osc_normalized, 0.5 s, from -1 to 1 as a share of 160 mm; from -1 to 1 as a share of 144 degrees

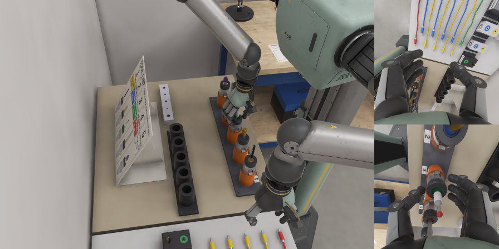R 261 -67 1000, 6 1 -100, 100 5 6, 47, tips 0 -33 145, 23 31 147, 0 32 147, -23 31 147. L 417 385 1135, -1 0 -100, 100 0 -1, 56, tips 0 38 145, 23 -36 146, 0 -36 147, -23 -36 146. Base. Camera 760 699 1951, -24 -62 -74, -94 35 1

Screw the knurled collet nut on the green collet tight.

[-0.006, -0.001, 0.003, -0.001, 0.000, 0.024, 0.61, 0.000, 0.030, -0.001, 0.000, -0.035, 0.001, 0.000, -0.022, 0.000, 0.000, -0.041, 0.001, 0.000, 0.000, 0.000, 0.000, 0.000, 0.000, 0.12, 0.000, 0.000, 0.000, 0.000, 0.000, 0.000, 0.000, 0.000, 0.000, 0.000, 0.000, 0.000, 0.000, 0.000, 0.000]
